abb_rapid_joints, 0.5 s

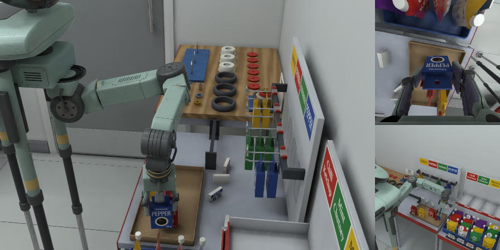R joints -9 104 88 102 73 98 -14, 584 -300 121, -3 17 -99, -98 -18 0, 63. Torso joints 613. Base. Camera 767 -1146 918, -11 85 -52, 99 12 0
MoveAbsJ [-9.2,104.3,88.1,102.1,73.5,98.2,-13.6], vmax, fine, tool0;
g_MoveTo 62.9;
Set_torso [613.4];
Set_base [0.0,0.0,0.0];

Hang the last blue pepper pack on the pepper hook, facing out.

MoveAbsJ [-10.0,110.0,80.3,95.2,70.0,107.1,4.7], vmax, fine, tool0;
g_MoveTo 59.3;
Set_base [-0.2,-0.1,0.0];
